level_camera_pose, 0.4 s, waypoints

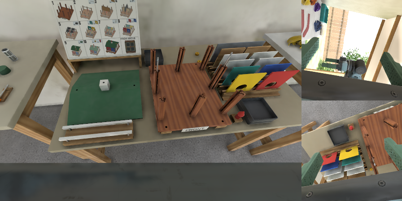R 398 62 200, 0 100 0, -100 0 0, 110. L 19 -19 319, 91 -5 41, -4 -100 -4, 110. Base. Head 0 56. Camera 1312, 0 82 57, 100 0 0
R599516300500600500400500500110 L505495330591495541496400496110 B500500500 E500500

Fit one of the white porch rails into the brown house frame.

L499516313596523514527420446110
